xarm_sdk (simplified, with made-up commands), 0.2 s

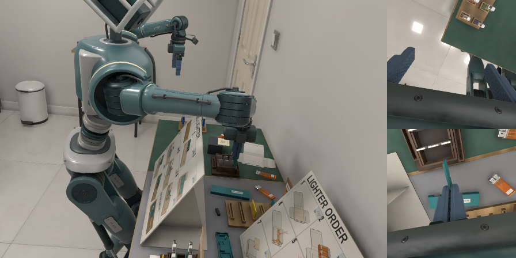R 461 -134 113, 0 0 -100, 98 -20 1, 1. L 298 366 281, 0 0 -100, 0 -100 0, 110. Base. Camera 49 -1046 708, 23 86 -46, 97 -20 11
right.set_servo_cartesian([460.7, -133.8, 113.1, 179.7, 0.2, 78.3])
right.set_gripper_position(9)
left.set_servo_cartesian([298.1, 365.9, 280.7, 180.0, 0.1, 0.0])
left.set_gripper_position(850)
base.move(0.0, 0.0, 0.0)

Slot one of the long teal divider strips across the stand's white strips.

right.set_servo_cartesian([467.4, -83.7, 114.1, 179.6, 0.2, 77.8])
right.set_gripper_position(3)
left.set_servo_cartesian([298.1, 366.1, 280.7, 179.9, 0.0, 0.0])
